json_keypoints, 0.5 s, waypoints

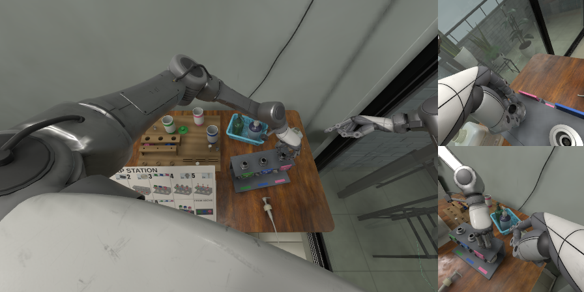R 618 -263 300, -47 33 -82, 68 73 -10, 0, tips 27 85 103, 30 114 134, 5 43 70, -11 40 63. L 576 -100 165, -1 -2 -100, 3 100 -2, 20, tips 16 -32 134, 26 -68 135, 7 -68 135, -11 -47 60. Base. Head 22 58. Camera 122 23 847, 49 20 -85, 37 -93 0
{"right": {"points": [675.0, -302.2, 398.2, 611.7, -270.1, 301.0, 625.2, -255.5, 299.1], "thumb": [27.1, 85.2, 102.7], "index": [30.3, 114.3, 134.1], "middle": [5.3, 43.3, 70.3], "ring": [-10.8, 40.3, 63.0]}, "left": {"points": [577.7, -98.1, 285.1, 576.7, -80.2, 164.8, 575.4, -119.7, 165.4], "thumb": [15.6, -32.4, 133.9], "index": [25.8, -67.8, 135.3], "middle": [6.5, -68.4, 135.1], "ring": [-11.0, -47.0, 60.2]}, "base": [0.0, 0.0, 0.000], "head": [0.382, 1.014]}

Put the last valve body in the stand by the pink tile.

{"right": {"points": [675.1, -301.9, 398.3, 611.7, -269.9, 301.1, 625.2, -255.3, 299.1], "thumb": [27.4, 85.6, 102.1], "index": [30.8, 118.2, 131.8], "middle": [5.6, 43.2, 70.0], "ring": [-10.8, 40.1, 63.7]}, "left": {"points": [577.5, -98.0, 268.5, 576.4, -87.8, 148.3, 575.6, -112.0, 148.7], "thumb": [14.6, -48.9, 128.9], "index": [24.4, -59.3, 132.8], "middle": [6.4, -62.3, 132.7], "ring": [-11.0, -46.4, 60.1]}}
